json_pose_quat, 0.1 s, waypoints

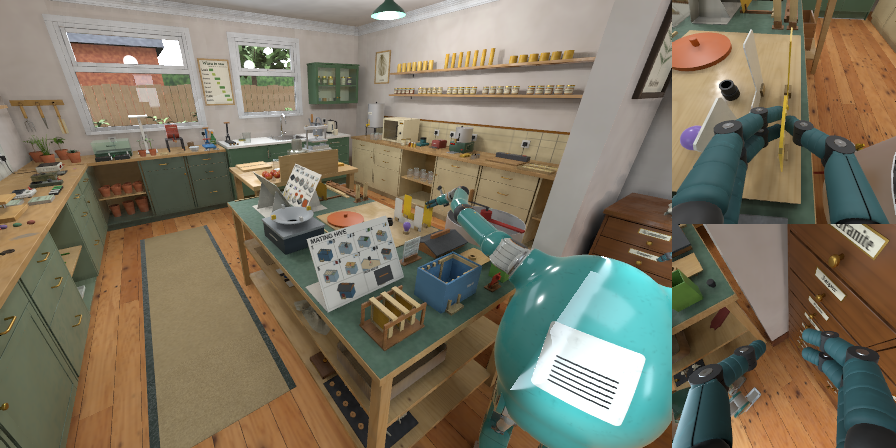R 442 -202 254, 49 45 -75, 67 -74 -1, 40, tips 0 -29 146, 12 28 147, -12 28 147. L 647 753 160, 20 80 -57, 96 -26 -3, 0, tips 0 7 145, 12 -7 146, -12 -7 146. Base. Camera -949 170 792, 70 58 -43, 64 -77 -1
{"right": {"position": [0.442, -0.202, 0.254], "rotation": [0.131, -0.873, -0.332, -0.331], "gripper": 0.040, "thumb": [0.000, -0.029, 0.146], "index": [0.012, 0.028, 0.147], "middle": [-0.012, 0.028, 0.147]}, "left": {"position": [0.647, 0.753, 0.160], "rotation": [0.295, -0.709, -0.530, -0.361], "gripper": 0.000, "thumb": [0.000, 0.007, 0.145], "index": [0.012, -0.007, 0.146], "middle": [-0.012, -0.007, 0.146]}, "base": [0.000, 0.000, 0.000]}

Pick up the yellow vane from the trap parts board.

{"right": {"middle": [-0.012, 0.027, 0.147]}, "left": {"position": [0.637, 0.732, 0.210], "rotation": [0.294, -0.708, -0.533, -0.357], "thumb": [0.000, -0.024, 0.124], "index": [0.012, 0.016, 0.133], "middle": [-0.012, 0.019, 0.131]}, "base": [0.001, 0.000, 0.000]}
